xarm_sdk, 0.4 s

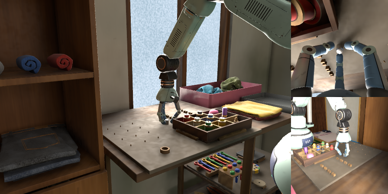R 506 -118 32, 1 -1 -100, 91 41 1, 28, tips 0 -22 147, 19 11 147, -19 11 147. Base. Camera 1 731 366, 57 -79 -23, -81 -59 -2
arm.set_servo_cartesian([506.2, -118.1, 32.1, 179.5, 0.7, 114.2])
arm.set_gripper_position(169)
arm.move_thumb(0.0, -22.0, 146.7)
arm.move_index(19.2, 10.9, 146.5)
arm.move_middle(-19.1, 11.4, 147.0)
base.move(0.0, 0.0, 0.0)

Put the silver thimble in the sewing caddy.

arm.set_servo_cartesian([506.1, -118.0, 31.9, 179.4, 0.7, 114.2])
arm.set_gripper_position(5)
arm.move_thumb(0.0, -12.9, 146.7)
arm.move_index(12.5, 7.5, 146.6)
arm.move_middle(-10.5, 6.3, 146.6)
